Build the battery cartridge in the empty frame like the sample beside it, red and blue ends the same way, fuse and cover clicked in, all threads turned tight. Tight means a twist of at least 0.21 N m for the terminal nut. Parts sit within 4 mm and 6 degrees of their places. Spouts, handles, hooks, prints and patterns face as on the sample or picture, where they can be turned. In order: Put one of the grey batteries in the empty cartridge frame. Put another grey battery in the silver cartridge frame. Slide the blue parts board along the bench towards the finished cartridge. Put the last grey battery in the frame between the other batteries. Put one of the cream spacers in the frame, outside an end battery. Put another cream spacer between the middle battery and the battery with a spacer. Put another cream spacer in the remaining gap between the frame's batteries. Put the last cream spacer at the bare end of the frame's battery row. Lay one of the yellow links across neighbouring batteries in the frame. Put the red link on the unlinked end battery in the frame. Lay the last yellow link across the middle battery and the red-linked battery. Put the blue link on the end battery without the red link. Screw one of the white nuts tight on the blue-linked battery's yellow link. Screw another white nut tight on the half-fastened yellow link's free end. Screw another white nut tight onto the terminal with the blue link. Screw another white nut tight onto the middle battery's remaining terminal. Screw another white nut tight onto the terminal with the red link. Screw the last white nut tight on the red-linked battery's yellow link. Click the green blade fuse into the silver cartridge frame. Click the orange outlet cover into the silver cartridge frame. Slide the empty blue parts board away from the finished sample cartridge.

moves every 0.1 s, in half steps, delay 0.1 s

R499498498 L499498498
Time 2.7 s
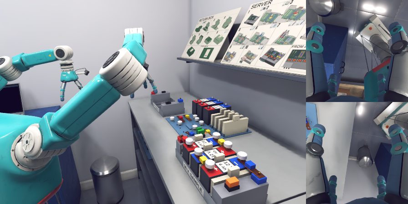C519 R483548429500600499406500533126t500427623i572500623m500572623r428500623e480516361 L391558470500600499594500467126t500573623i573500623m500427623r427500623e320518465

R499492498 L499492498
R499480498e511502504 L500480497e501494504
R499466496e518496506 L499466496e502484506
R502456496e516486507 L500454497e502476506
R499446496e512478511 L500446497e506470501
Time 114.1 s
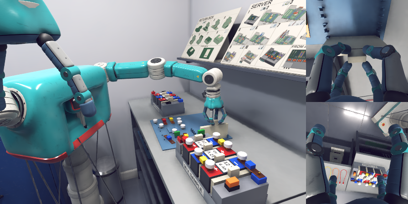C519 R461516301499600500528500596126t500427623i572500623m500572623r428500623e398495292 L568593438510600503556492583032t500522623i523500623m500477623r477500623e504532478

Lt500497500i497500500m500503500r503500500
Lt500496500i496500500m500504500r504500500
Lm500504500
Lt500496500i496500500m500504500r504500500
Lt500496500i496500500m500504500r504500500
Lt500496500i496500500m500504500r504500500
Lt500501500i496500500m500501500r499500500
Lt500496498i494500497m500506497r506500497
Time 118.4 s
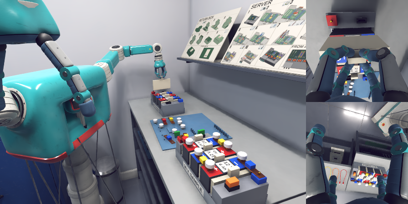C519 R461516302499600500528500596126t500427623i572500623m500572623r428500623e398495292 L512564582509600503549493587017t500514622i515500622m500484622r484500622e437513567

L497520505
hold
hold
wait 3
L499498498
hold
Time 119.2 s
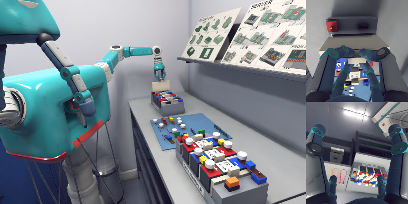C519 R461516301499600500528500596126t500427623i572500623m500572623r428500623e398495292 L511567584509600504549492587017t500514622i515500622m500484622r484500622e436513567

L500498500
hold
hold
L496498498498500494500
L493502498497502490500
L493506501500500490500
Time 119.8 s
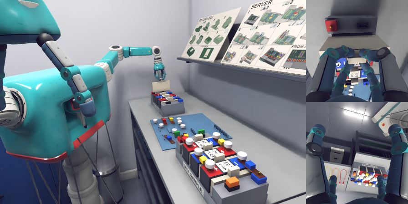C519 R461516301499600500528500596126t500427623i572500623m500572623r428500623e398495292 L511568583512599503549492587017t500514622i515500622m500484622r484500622e435513567

L496512501501500494500
L497514500t500482489m499529480r528499481
L500516500
L500522500
L499528498
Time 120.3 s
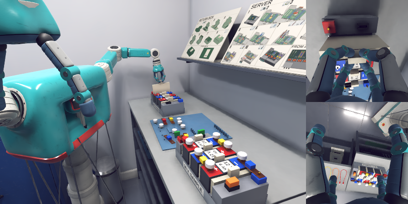C519 R461516301499600500528500596126t500427623i572500623m500572623r428500623e398495292 L511572583515599503549490587017t500514622i515500622m500484622r484500622e433514567

L499534498
L498538501
L498534501
L497526500
L499516498
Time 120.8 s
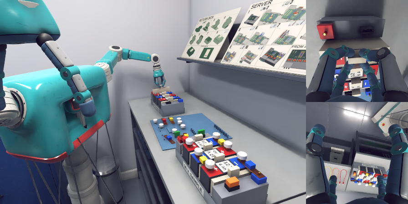C519 R461516302499600500528500596126t500427623i572500623m500572623r428500623e398495292 L511582583515599502549490587017t500514622i515500622m500484622r484500622e434514567

L500510500
L497504500
L494500499
L493500498m499529480r528499481
L497502500m499529480r528499481
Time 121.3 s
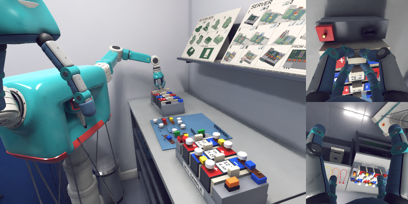C519 R461516301499600500528500596126t500427623i572500623m500572623r428500623e398495292 L510584583515599503549490587017t500514622i515500622m500484622r484500622e434514567

L501508502500500503500m499529480r528499481
L504514502498500504500i473499481m499529480r528499481
L506518501498500504500i473499481m499529480r528499481
L507520502498500504500i473499481m499529480r528499481
L504518502498500504500i473499481m499529480r528499481
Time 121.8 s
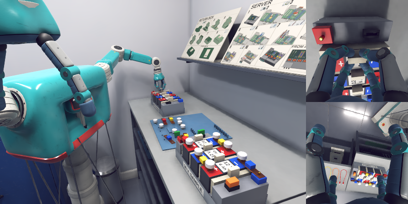C519 R461516301499600500528500596126t500427623i572500623m500572623r428500623e398495292 L511588583512599502549492587017t500514622i515500622m500484622r484500622e437514567

L503514500500500503500i473499481m499529480r528499481
L500508500i473499481m499529480r528499481
Li473499481m499529480r528499481
Li473499481m499529480r528499481
Li473499481m499529480r528499481
Li473499481m499529480r528499481
Li473499481m499529480r528499481
L500500500t500486492i479499487m499523486r522499487
L500498500t500495498i492500497m500508497r508500497
Lt500501500i501500500m500499500r499500500
Lt500502500i502500500m500498500r498500500
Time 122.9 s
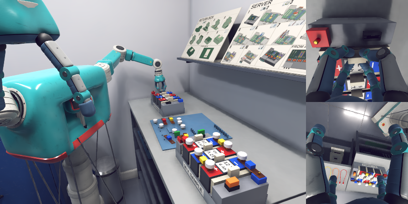C519 R461516301499600500528500596126t500427623i572500623m500572623r428500623e398495292 L512591584511599501549494587018t500515622i515500622m500484622r484500622e440514567

Lt500503500i503500500m500497500r497500500
Lt500503500i503500500m500497500r497500500
Li503500500
Lm500498500
hold
Lt500502500i502500500m500498500r498500500
Lt500503501i502500501
Li502500501
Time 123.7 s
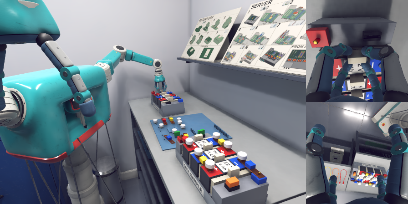C519 R461516301499600500528500596126t500427623i572500623m500572623r428500623e398495292 L512591583511599501549494587029t500521622i521500622m500478623r479500622e440514567

L498496501i502500501r498500501
L498488501t500501500
L500478500t500501500
L499472498m500499500
L497470500m500499501
L498480501
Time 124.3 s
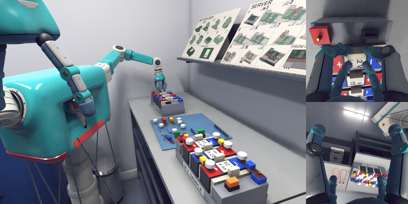C519 R461516301499600500528500596126t500427623i572500623m500572623r428500623e398495292 L512588583511599501549493587032t500523623i523500623m500478623r477500623e439514567

hold
L500496500
hold
L499496498500502500500t500499500i499500500m500502500r502500500
L501490489500506500500t500495498i493500498m500508497r508500497
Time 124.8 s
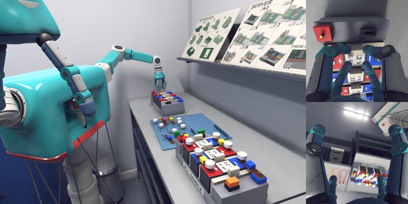C519 R461516301499600500528500596126t500427623i572500623m500572623r428500623e398495292 L512585584511599501549494587033t500523623i523500623m500477624r477500623e438514567

L504484476501512502500t500499500i499500500m500502500r501500500
L507488455503522503500t500494498i492500497m500509497r508500497
L511494431504534502500t500501501i502500501m500498501r498500501
L516498409504544502500
L519498397504552502500
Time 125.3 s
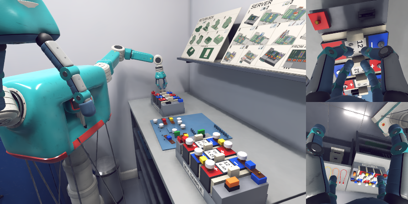C519 R461516301499600500528500596126t500427623i572500623m500572623r428500623e398495292 L513583574510600502563493578022t500518622i517500621m500483622r483500622e438513567

L520498391504556505500
L520498388504556505500
L521498387503556503500
L520500385503556503500
L519502387503556503500
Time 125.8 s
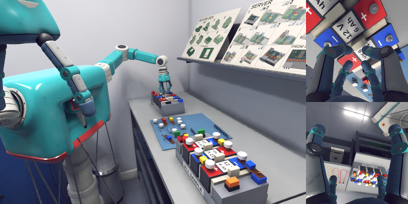C519 R461516301499600500528500596126t500427623i572500623m500572623r428500623e398495292 L518583545507600501593493537028t500521623i521500623m500479623r479500623e447513565

L520504388503556503500e567498474
L521510390503556503500e572490465
L520516391503556500500e575496459
L517522391503554503500e576504457
L517526391503554503500e578508450
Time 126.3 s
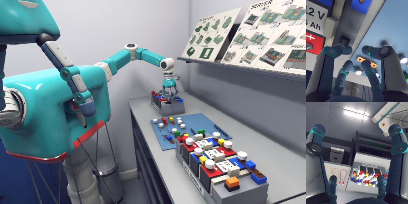C519 R461516301499600500528500596126t500427623i572500623m500572623r428500623e398495292 L524586515505600501599495485028t500521623i521500623m500479623r479500623e466512556

L520526391501554502500e579508438
L520524391501554502500e575510434
L518524390500554503500e573514428
L517524391500554503500e569518420
L518524392501554502500
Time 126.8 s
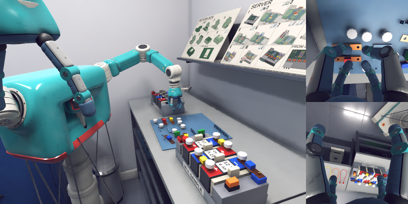C519 R461516301499600500528500596126t500427623i572500623m500572623r428500623e398495292 L528593486503600501579498439028t500521623i521500623m500479623r479500623e486515539

L520522391501556502500
L518522392500556503500
L515522395500552503500
L514522406498546501500
L512524423500538500500
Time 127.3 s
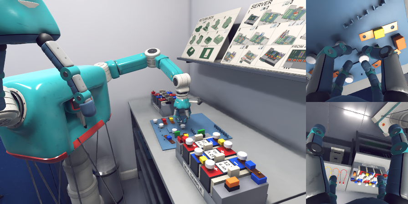C519 R461516301499600500528500596126t500427623i572500623m500572623r428500623e398495292 L533600457500600501540500408028t500521623i521500623m500479623r479500623e500522516

L509528454500524500500
L504532479500512500500
L499522496
hold
hold
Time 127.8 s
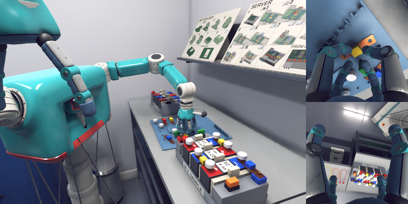C519 R461516301499600500528500596126t500427623i572500623m500572623r428500623e398495292 L535608445500600501520501402028t500521623i521500623m500479623r479500623e504529504

hold
hold
hold
L498496501
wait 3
L498510504
L498522504
L498526504
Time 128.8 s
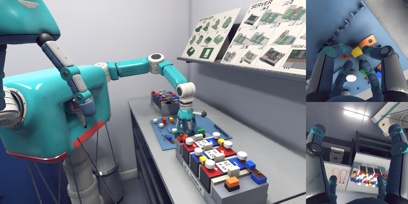C519 R461516301499600500528500596126t500427623i572500623m500572623r428500623e398495292 L535609446500600500521500402028t500521623i521500623m500479623r479500623e504529505

L498522501
L497512500
hold
hold
Lt500496500i496500500m500504500r504500500
Lt500495500i495500500m500505500
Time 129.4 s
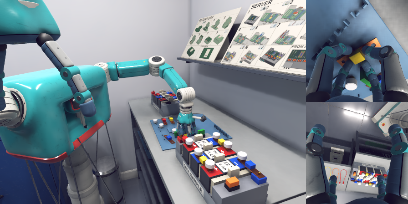C519 R461516301499600500528500596126t500427623i572500623m500572623r428500623e398495292 L535614446500600500521500402028t500521623i521500623m500479623r479500623e504532504

Lt500495500m500505500r505500500
Lt500495500i495500500m500505500r505500500
L498498501t500500499i495500500m500501500r505500500
Li499500500r505500500
Lt500496499i495500498m500506498r504500499
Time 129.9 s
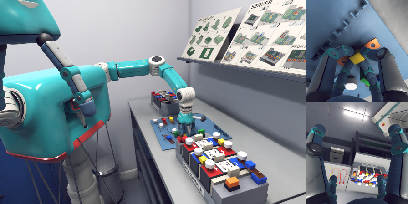C519 R461516301499600500528500596126t500427623i572500623m500572623r428500623e398495292 L535614446500600500521500402020t500517624i516500624m500483624r484500623e504532504

Lt500490496i488500494m500513494r510500494
Lt500485493i481500489m500520489r517500489
Lt500485492i479500488m500521488r519500488
L498494501t500486493
L500480500i481500489r518500490
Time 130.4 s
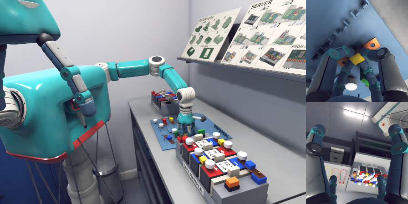C519 R461516301499600500528500596126t500427623i572500623m500572623r428500623e398495292 L535614446500600501521501402017t500515623i515500623m500485623r486500622e504532504

L498464501m500520489e497474505
L495442509500498500500
L492428528
L483440558500496500500
L474464586500492500500
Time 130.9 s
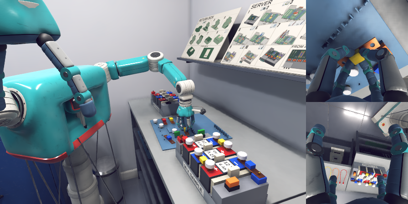C519 R461516301499600500528500596126t500427623i572500623m500572623r428500623e398495292 L534603449500600501521501402017t500515623i515500623m500485623r486500622e503525508

L470474599500492500500
L470474602500492500500
L470474602500492500500
L470474602500494500500
L470474602500494500500
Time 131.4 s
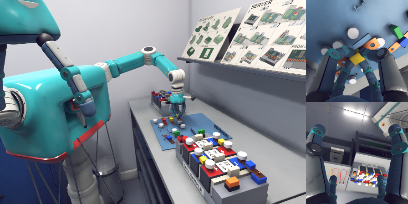C519 R461516301499600500528500596126t500427623i572500623m500572623r428500623e398495292 L527596474500600500528500404017t500515623i515500623m500485623r486500622e492518532

L470472599501492502500e433480570
L470472599501492502500e430478562
L470470599500492500500e424488562
L471470601500492500500e420492557
L471470601500494500500
